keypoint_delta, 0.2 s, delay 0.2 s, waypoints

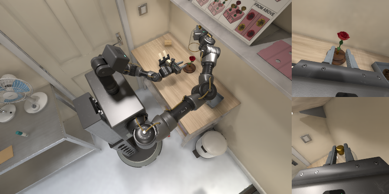R 297 695 879, 1 18 98, 100 0 -1, 23. L 223 1010 831, 81 24 53, 55 1 -84, 34. Base. Camera 1139, -9 88 46, 100 10 0

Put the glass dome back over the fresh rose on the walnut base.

R500500500522499500478499500 L484495489500501500500501500 B500500500
